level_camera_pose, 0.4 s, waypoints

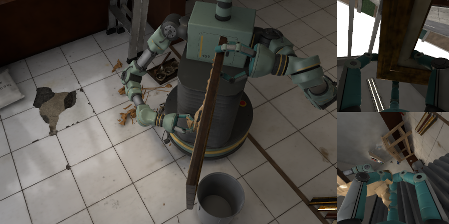R 107 1146 752, 96 -1 -26, 24 44 86, 0, tips 0 -9 134, 5 3 134, -5 4 134. L 139 586 636, -96 -1 26, -17 79 -59, 76, tips 0 51 146, 33 -23 146, -43 -16 146. Camera 1713, -1 81 59, 100 1 0
R527787438596499474524544586000t500500500i500500500m500500500 L535647409404499526483579441076t500500500i500500500m500500500

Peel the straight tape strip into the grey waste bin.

R523793444596499474524544586024t500522481i473485468m524485471 L535646409404499526483578440061t500460489i461527477m550519476
